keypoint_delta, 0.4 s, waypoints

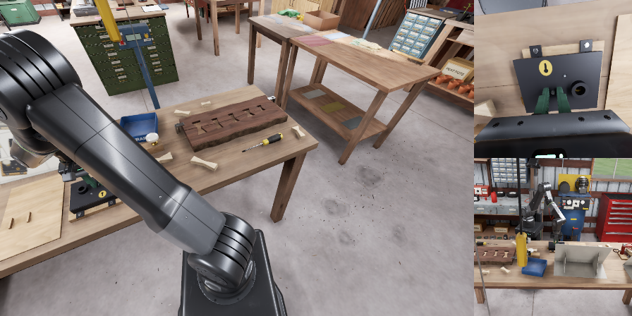R -506 605 423, 0 100 1, -90 1 -44, 15. Base. Camera 663, 0 74 67, 100 0 0

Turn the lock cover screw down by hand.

R500500500486500495514500507 B500500500
